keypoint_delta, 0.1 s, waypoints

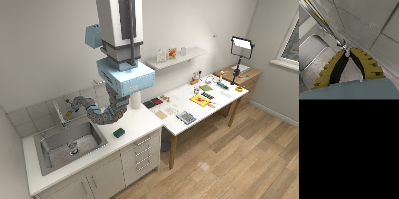R -793 1063 1251, -68 73 0, -1 -1 100, 6. Base. Camera 1361, 0 58 82, 100 0 0

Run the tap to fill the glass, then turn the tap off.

R495500507501501503501501491 B500500500
